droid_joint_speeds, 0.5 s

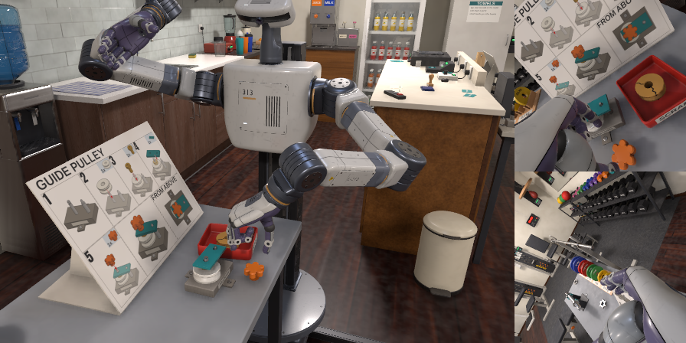R joints 115 51 -67 120 -116 92 -16, 536 -160 485, 76 62 -20, 52 -76 -38, 96, tips 15 -12 123, 21 106 124, 4 106 125, -13 107 122, -28 104 102. L joints 69 36 -60 80 95 -77 -43, 603 133 82, 0 0 -100, -17 98 0, 36, tips 15 -11 125, 15 -81 126, 7 -44 74, -10 -40 66, -22 -39 59. Torso joints 617. Camera 1271 385 553, -87 -31 -39, -33 94 0

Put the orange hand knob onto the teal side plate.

[0.00, -0.01, 0.00, 0.00, 0.00, 0.01, 0.00, 0.00, 0.000, 0.000, 0.000, 0.000, 0.000, 0.000, 0.000, 0.000, 0.000, 0.000, 0.000, 0.000, 0.000, 0.000, 0.000, -0.08, 0.06, -0.01, 0.04, -0.01, 0.08, -0.03, 0.70, -0.001, -0.003, -0.001, 0.000, 0.002, -0.001, -0.001, 0.000, 0.000, 0.000, 0.001, 0.000, 0.000, 0.000, 0.000, 0.000]
